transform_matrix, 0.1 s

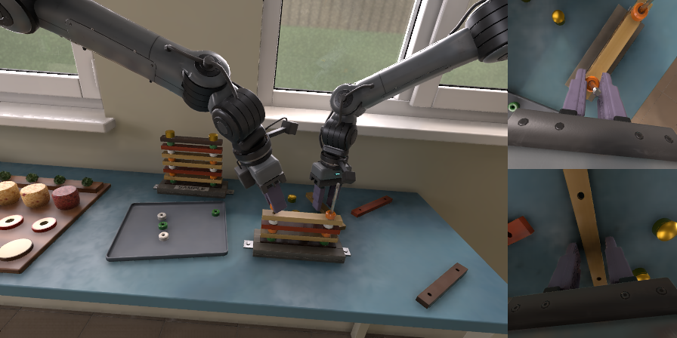R 440 -91 23, 0 0 -100, -36 93 0, 36. L 276 62 125, 18 -40 -90, -91 -42 0, 20. Base. Camera -188 110 429, 89 0 -45, 4 -100 6
right matrix: -0.931 -0.365 -0.003 0.440 -0.365 0.931 -0.002 -0.091 0.003 0.000 -1.000 0.023; gripper: 0.036
left matrix: 0.378 -0.907 0.185 0.276 -0.817 -0.420 -0.396 0.062 0.437 -0.001 -0.900 0.125; gripper: 0.020
base: 0.000 0.000 0.000

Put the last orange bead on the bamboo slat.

right matrix: -0.931 -0.365 -0.002 0.440 -0.365 0.931 -0.001 -0.091 0.002 -0.001 -1.000 0.016
left matrix: 0.378 -0.907 0.186 0.276 -0.816 -0.421 -0.397 0.062 0.438 -0.002 -0.899 0.116; gripper: 0.000
